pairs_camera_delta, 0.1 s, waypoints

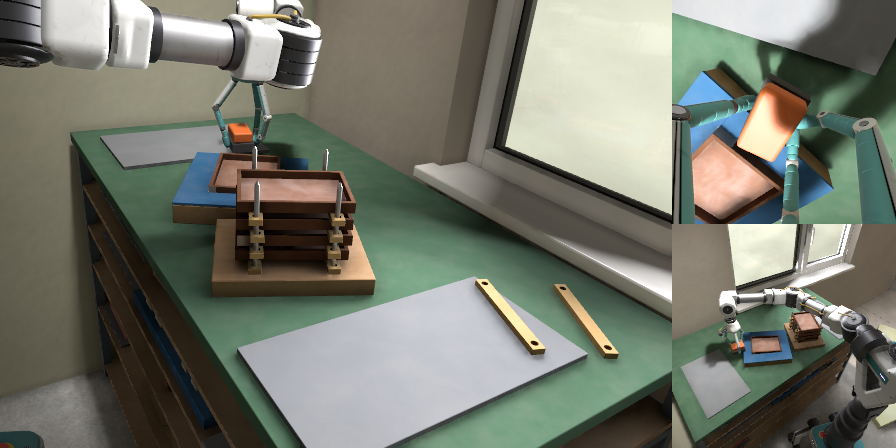R -209 -186 1320, -12 92 38, 94 -2 34, 36, tips 0 -41 199, 4 15 194, -5 16 194. Base. Camera 1290, 8 -89 -44

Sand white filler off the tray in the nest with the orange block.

position x=-5 y=-4 z=+6 rotation rx=+0.7 ry=-7.8 rz=-3.2 grip=-14 thumb thumb_x=+0 thumb_y=+37 thumb_z=-9 index index_x=-8 index_y=-20 index_z=-6 middle middle_x=+5 middle_y=-27 middle_z=-7 | base forward=+0 left=+0 turn_left=+0.0
